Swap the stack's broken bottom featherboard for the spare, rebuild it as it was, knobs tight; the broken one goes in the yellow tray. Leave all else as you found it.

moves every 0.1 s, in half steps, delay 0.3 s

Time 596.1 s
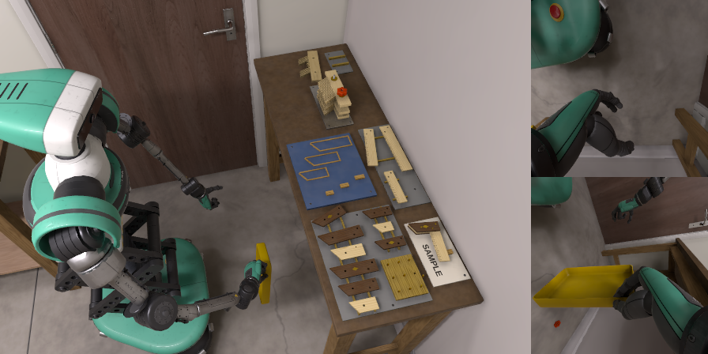C554 R483871402557578525463496593000t514541624i517553624m506552625r490543556l478542551e413777337 L427897511566550556532414539067t515494624i524412625m507412625r490460566l479461560e364780504

R498542499t502532484i498483492e504544487 L500542500e501544509
R498542499t501532484i497485493e504544487 L498542499e501544511
R498538499e505544485 L498540499e498544512
R498540499e505544485 L500540500e498544512
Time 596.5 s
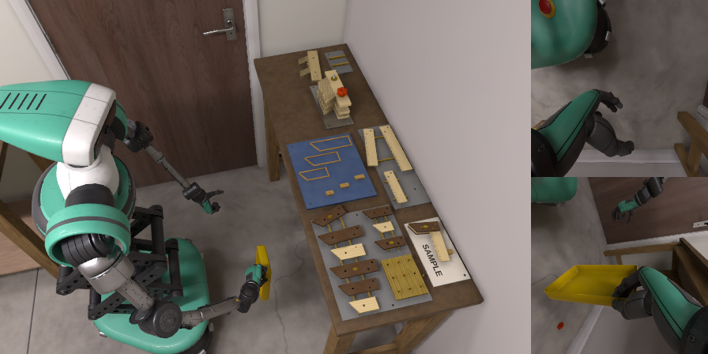C554 R483880403557578526463496593000t516540624i523552624m506551625r490543556l478542551e414786335 L427907511566550556532414539067t515494624i524412625m507412625r490460566l479461560e364790506

R500542500i499482491e506546487 L500544500e501546511
R500542500i500481490e509546486 L500544500e500546513
R499544502i499482491e509546486 L498544499e500546513
R497542501i496488494e509544484 L500540500500500500500e500546515
